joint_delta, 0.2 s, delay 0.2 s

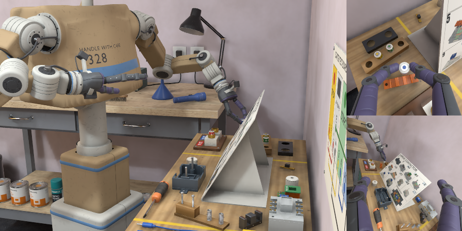R joints -10 45 25 143 -57 19 134, 296 -169 365, 37 92 -14, 87 -29 39, 126, tips 0 -74 146, 0 74 147. L joints -18 46 28 108 -62 -22 147, 377 461 121, 64 -17 -75, -26 -97 0, 16, tips 0 17 146, 0 -16 146. Torso joints 584. Base. Camera 1002 -1089 578, -50 82 -26, 86 52 -2

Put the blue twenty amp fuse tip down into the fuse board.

R501500498499500499500500 L328374649681514399595485t500490496i500515494 B500500500
